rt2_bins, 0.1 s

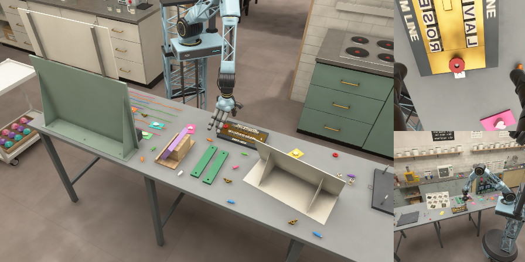R 686 25 82, 4 2 -100, 56 -83 0, 149, tips 0 -87 176, 30 124 157, 0 85 179, -30 124 157. Base. Camera 1905 -542 1192, -71 23 -66, 31 95 -1

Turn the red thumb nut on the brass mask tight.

0 128 128 128 128 128 165 34 128 130 128 128 128 128 128 125 128 128 128 128 128 128 128
